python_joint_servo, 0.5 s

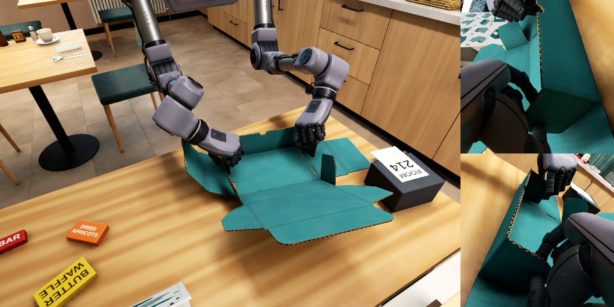R joints 28 -4 83 39 -93 -60, 564 -111 36, 1 14 -99, 33 93 14, 0, tips 15 34 108, 21 47 108, 5 45 62, -12 43 55, -28 40 51. L joints 23 -9 90 25 -81 -79, 603 124 41, 41 5 -91, -24 97 -5, 9, tips 16 -29 108, 22 -62 110, 5 -43 75, -11 -41 66, -27 -38 59. Torso joints 438. Base. Camera 1101 -300 567, -71 25 -66, 36 93 -4
right.servo_j([0.484, -0.070, 1.457, 0.674, -1.631, -1.047])
right.gripper.move(0.000)
right.move_thumb(0.015, 0.034, 0.108)
right.move_index(0.021, 0.047, 0.108)
right.move_middle(0.005, 0.045, 0.062)
right.move_ring(-0.012, 0.043, 0.055)
right.move_little(-0.028, 0.040, 0.051)
left.servo_j([0.402, -0.150, 1.568, 0.430, -1.407, -1.382])
left.gripper.move(0.009)
left.move_thumb(0.016, -0.029, 0.108)
left.move_index(0.022, -0.062, 0.110)
left.move_middle(0.005, -0.043, 0.075)
left.move_ring(-0.011, -0.041, 0.066)
left.move_little(-0.027, -0.038, 0.059)
torso.move(0.438)
base.move(0.000, 0.000, 0.000)

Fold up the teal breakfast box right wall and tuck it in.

right.servo_j([0.475, -0.070, 1.457, 0.676, -1.625, -1.051])
right.move_thumb(0.019, 0.051, 0.100)
right.move_index(0.020, 0.033, 0.097)
right.move_ring(-0.012, 0.042, 0.056)
right.move_little(-0.027, 0.039, 0.051)
left.servo_j([0.375, -0.161, 1.592, 0.411, -1.363, -1.434])
left.gripper.move(0.001)
left.move_thumb(0.016, -0.032, 0.108)
left.move_index(0.022, -0.053, 0.110)
left.move_ring(-0.011, -0.040, 0.066)
left.move_little(-0.027, -0.037, 0.059)
